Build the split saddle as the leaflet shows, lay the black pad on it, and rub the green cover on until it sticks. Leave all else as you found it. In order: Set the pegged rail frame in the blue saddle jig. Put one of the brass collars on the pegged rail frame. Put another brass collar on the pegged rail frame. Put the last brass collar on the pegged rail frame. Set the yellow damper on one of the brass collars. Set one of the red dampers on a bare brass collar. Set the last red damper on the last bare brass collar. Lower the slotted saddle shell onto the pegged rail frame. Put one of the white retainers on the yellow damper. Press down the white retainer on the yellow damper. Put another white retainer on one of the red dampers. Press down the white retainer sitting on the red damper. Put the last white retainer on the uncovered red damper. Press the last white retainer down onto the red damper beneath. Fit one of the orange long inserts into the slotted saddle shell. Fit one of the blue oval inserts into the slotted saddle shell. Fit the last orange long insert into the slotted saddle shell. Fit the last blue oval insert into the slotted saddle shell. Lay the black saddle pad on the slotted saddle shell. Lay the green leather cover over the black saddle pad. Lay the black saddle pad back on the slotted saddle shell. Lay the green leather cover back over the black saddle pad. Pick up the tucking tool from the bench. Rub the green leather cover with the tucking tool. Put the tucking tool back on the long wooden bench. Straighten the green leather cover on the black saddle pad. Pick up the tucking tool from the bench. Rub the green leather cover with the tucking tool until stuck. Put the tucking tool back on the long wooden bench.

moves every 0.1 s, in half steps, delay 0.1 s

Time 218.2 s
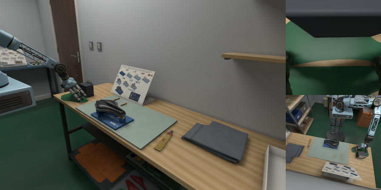C521 R359623556528592528571500430152t500408676i530625656m500590678r470624657e280492462

R504436490493498507500m500501500e507456493
R515416491484498514500t500499500
R536410504478498519500
R548416518477496521500
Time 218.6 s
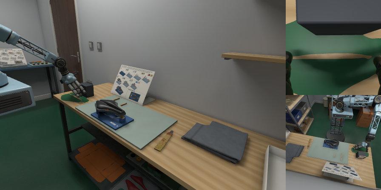C521 R360609554521595522572500431152t500408676i530625656m500590678r470624657e286480463

R558438539477496521500e596478558
R563464557477496521500e597524571
R560484562479496518500e599540572
R553494555483498515500e598536562
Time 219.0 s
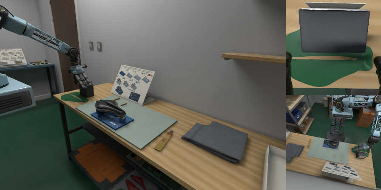C521 R371598563507600507574499433152t500407676i530625656m500590678r470624657e306482476

R536494537490498512500e573524542
R516498515
R502498504501500503500
hold
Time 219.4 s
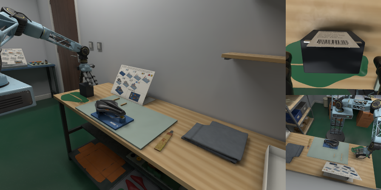C521 R377597569500600500575500434152t500407676i530625656m500590678r470624657e315485481

R503500499
hold
Ri500499501
Ri500494505r500495504
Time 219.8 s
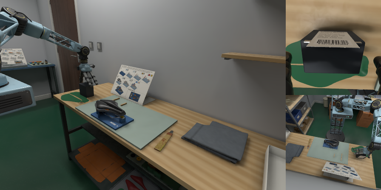C521 R377597569500600500575500434152t500407676i530625656m500590678r470624657e315485481

Ri500483513r500484512
Ri500473518r500476517
Ri500473516r500473516
Ri500481510r500480510
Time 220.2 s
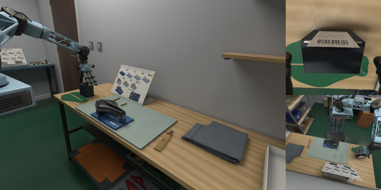C521 R377597569500600500575500434152t500407676i530604672m500590678r470606671e315485481

hold
hold
hold
R498516499500498500500t500502500i500497500m500498500r500498500
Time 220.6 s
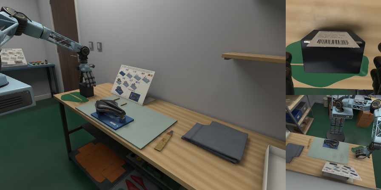C521 R377597569500600500575500434152t500407676i530591678m500590678r470591678e315485481

R497532498t500505500i500495500m500495500r500495500
R498538499500498500500r500495500
R500528500t500503499i500496499m500496499r500496499
R500514500t500503499i500496499m500496499r500496499
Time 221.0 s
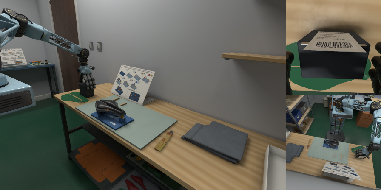C521 R377604569500600500576500435150t500412677i530586678m500585679r470585678e316488483

R498504499t500503500i500496500m500496500r500495500
Rt500503500i500495500m500495500r500494500
Rt500503500i500495500m500495500r500494500
Rt500503499i500495500m500495500r500494500
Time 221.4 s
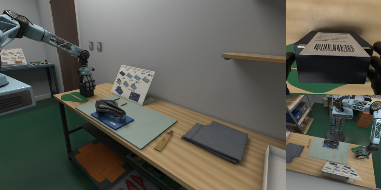C521 R377605569500600500576500435140t500416676i530579678m500579678r470578678e315488483

Rt500503499i500495500m500495500r500495500
Rt500503500i500495500m500495500r500494500
Rt500504500i500495500m500495500r500494500
Rt500505500i500495500m500495500r500494500
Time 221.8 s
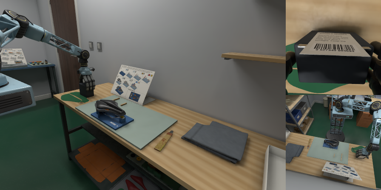C521 R377605569500600500576500435130t500420676i530573678m500573678r470571678e315488483

Rt500505500i500495500m500495500r500494500
Rt500504500i500495500m500495500r500499500
Rt500504500i500495500m500495500
Rt500505500i500499500m500499500
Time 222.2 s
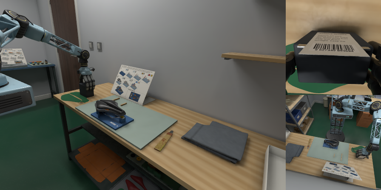C521 R377605569500600500576500435120t500425676i530568678m500568678r470568678e316488483

Rt500505499m500501500
R499496502t500505501i500496501m500496501r500496501
R500492500t500515502i500488501m500488501r500489501
R500488500t500527501i500482501m500482501r500483501
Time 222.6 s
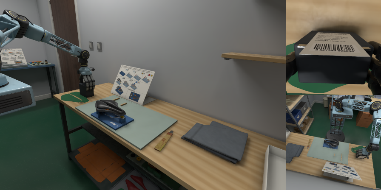C521 R377605569500600500576500435117t500428676i530568678m500568678r470569678e316488483

R500484500t500530500i500481501m500481501r500482501
Rt500531499i500481500m500481500r500481500
hold
Rm500482500
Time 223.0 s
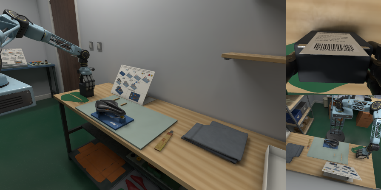C521 R377604569500600500576500435114t500430676i530567678m500567678r470567678e315488482

hold
Rt500523501i500486501m500486501r500486501
R500492500t500508501i500495500m500495500r500495500
R501500498t500499500i500501500m500501500r500501500
R501500498
Ri500501500m500501500r500501500
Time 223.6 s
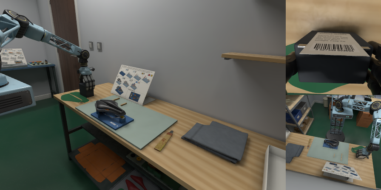C521 R377604569500600500576500435118t500427676i530569678m500569678r470569678e316488483

Rt500500501
R501502498t500498500i500503500m500503500r500503500
Rt500494500i500507500m500507500r500507500
Rt500494500i500506500m500506500r500506500
Rt500496500
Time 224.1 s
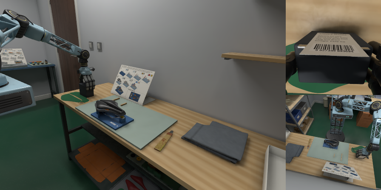C521 R377604569500600500576500435126t500424676i530574678m500574678r470574678e316488483

R501502498t500499500
Rt500501500
hold
hold
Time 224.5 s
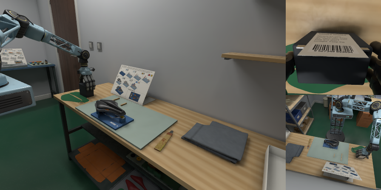C521 R377605569500600500576500435130t500422676i530575678m500575678r470575678e316488483

hold
Rt500498500i500508499m500503500r500508499
Rt500493501i500522495m500507501r500519496
Rt500490501i500538486m500512500r500536487
Rt500491501i500536483m500511500r500535485
Ri500524486m500507499r500525486
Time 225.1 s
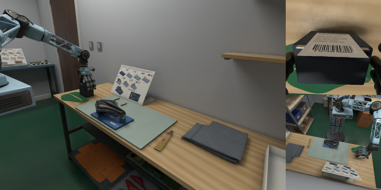C521 R377605569500600500576500435149t500414677i530605670m500586679r470603671e316488483

Rt500495499
Ri500506495m500501500r500508493
Ri500504497r500505496
R500496500t500501499m500498500r500504497
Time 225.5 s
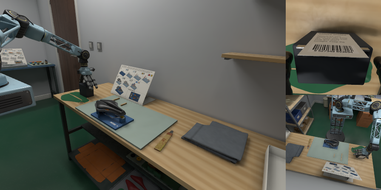C521 R377605569500600500576500435152t500408676i530622659m500591678r470622659e316488483

R500480500t500505500m500494500e493496496
R501464498t500508500m500491500
R499456497t500510500m500490500
R502456494t500510500m500490500
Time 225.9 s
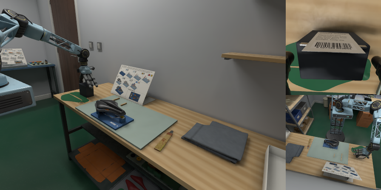C521 R377600569500600500576500435144t500415676i530625657m500582678r470625657e315485481

R501462484t500509500m500490500
R499466476t500507500m500490500
R500476467t500506499m500489499
R501484461t500506499m500489499e483472482
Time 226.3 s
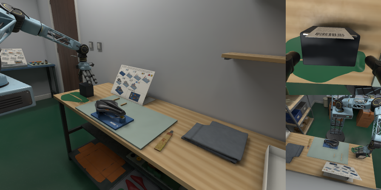C521 R377592565500600501576500435121t500425677i530624657m500569678r470625657e313478478

R502494456499500502500t500507499m500489500e482480484
R502498456t500508500m500489501
R502502456500502500500t500508500m500489501
R502504456500502500500t500509500m500489500
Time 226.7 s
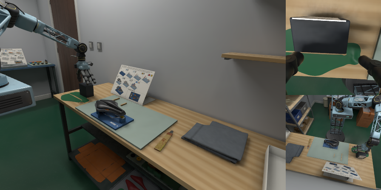C521 R377591556499600501576501435100t500433676i530624657m500556678r470625657e309473474

R502504456t500509500m500489500
R502506456t500509500m500488500
R501508458500500500500t500509500m500488500e487488487
R501510458t500509500m500489500e486492489
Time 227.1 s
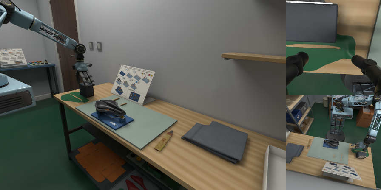C521 R378592546499600501575502434076t500443676i530624657m500542678r470625657e307469471

R501516461t500509500m500495500
R502524463t500510500m500496500
R504532472t500511500
R504536479499500502500t500512500
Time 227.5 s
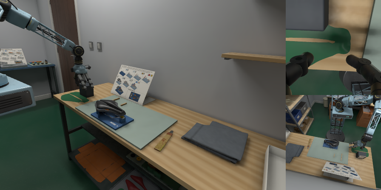C521 R378596538499600502575502434058t500453676i530624657m500534678r470625657e305468470

R504540486t500502500m500495499
R504542493t500509498i500496504m500483495r500495504e501524513
R503542499t500502500i500500499m500501500r500500501e501528513
R503542502t500505500i500501499m500505501e506524513
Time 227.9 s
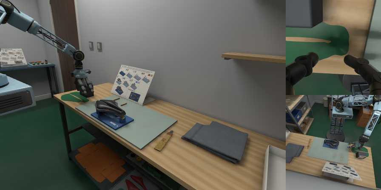C521 R378605536498600501575502434039t500462675i530623659m500524676r470623658e306473473

R505542503502502501500e508526514
R505542503e508526514
R503540502e506526513
R503532502e505520510
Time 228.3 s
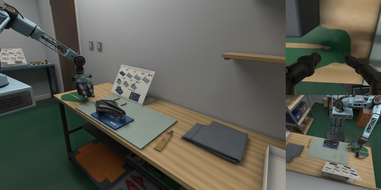C521 R379615537498600501575503434044t500465676i530625657m500532678r470624657e308479476

R502518501e503512507
hold
hold
hold
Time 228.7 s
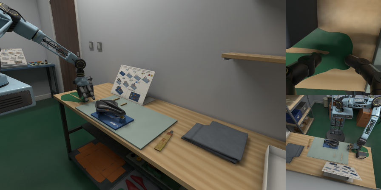C521 R380618537498600502575503434043t500465676i530625657m500532678r470624657e308480477

hold
hold
R500498500
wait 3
R505510508
R510522514
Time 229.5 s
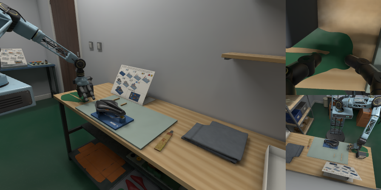C521 R380618538498600502575503434043t500465676i530625657m500532678r470624657e309481477

R508528510
R503524502
R500514500
hold
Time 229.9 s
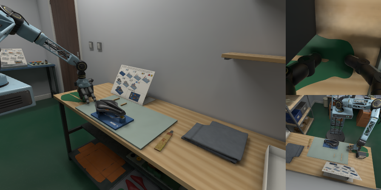C521 R381622539498600501575502434043t500465676i530625657m500531677r470624657e311484479

Rm500502501
R498508499m500502502
Rt500501500m500501501
R497508501t500505500m500497501
R496510502t500508500m500494501
R495510504t500511500m500499501
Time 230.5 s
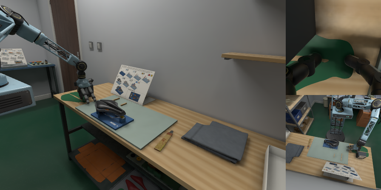C521 R381622539498600501575502433041t500467676i530625657m500531677r470624657e310484479

R492512505t500503499i500498501m500495500r500499501
R492512505t500507498i500493506m500488498r500494505
R493512503t500510496i500493506m500481495r500493506
R493512503t500509497i500492506m500484496r500492506
